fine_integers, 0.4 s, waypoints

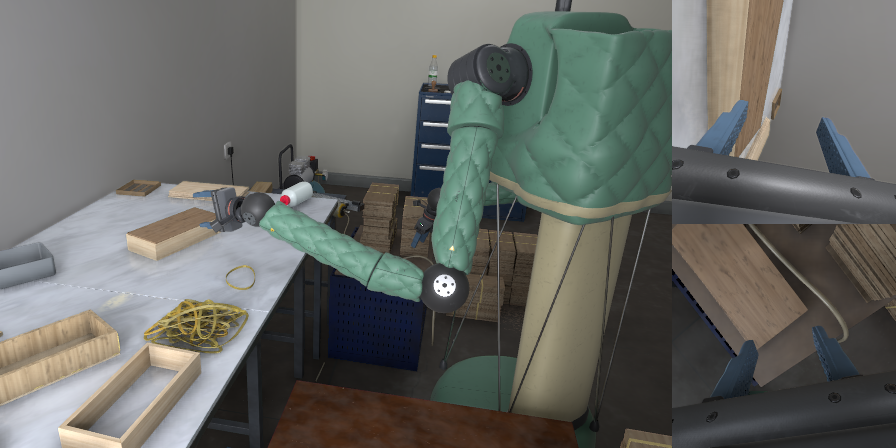R 603 -41 526, 32 13 -94, 39 -92 0, 60. L 435 874 871, 87 45 -22, 20 10 98, 75. Camera -1003 1295 1426, 80 -47 -37, -50 -87 3
60303,-4130,52638,-29670,-6056,-5236,5957,43452,87370,87106,10698,17486,14026,7480

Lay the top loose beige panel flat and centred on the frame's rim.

60321,-4092,52618,-29668,-6054,-5221,5957,41657,86537,90132,11024,18082,13488,7480
